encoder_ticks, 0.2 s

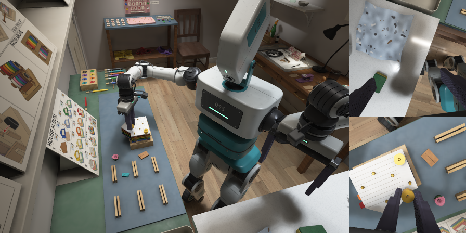R joints 63 72 -47 119 -89 109 -78, 372 -349 157, 0 0 -100, 85 53 0, 25. L joints 12 135 21 106 -36 103 -153, 287 334 403, 0 0 -100, 0 -100 0, 128. Torso joints 381. Base. Camera 767 374 912, -53 -54 -65, -73 68 3
2763,2866,1518,3400,1037,3291,1161,25,2181,3588,2284,3257,1640,3215,307,128,381,0,0,2048

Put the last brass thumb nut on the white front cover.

2759,2859,1516,3402,1030,3284,1149,0,2181,3587,2284,3257,1640,3215,307,128,381,0,0,2048
